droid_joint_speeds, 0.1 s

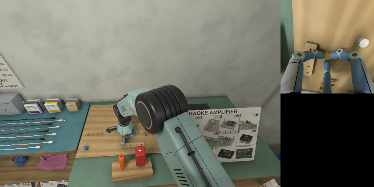R joints -29 53 81 -5 41 45, 500 285 23, -1 -1 -100, 98 -22 0, 15, tips 0 -15 134, 13 7 134, -14 8 134. Torso joints 301. Base. Camera 54 208 762, 75 -1 -66, -2 -100 0

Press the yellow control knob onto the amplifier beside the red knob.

[0.00, 0.00, 0.00, 0.00, 0.00, 0.00, 1.00, 0.000, 0.000, 0.000, 0.000, 0.000, 0.000, 0.000, 0.000, 0.000, 0.000, 0.000, 0.000, 0.00]
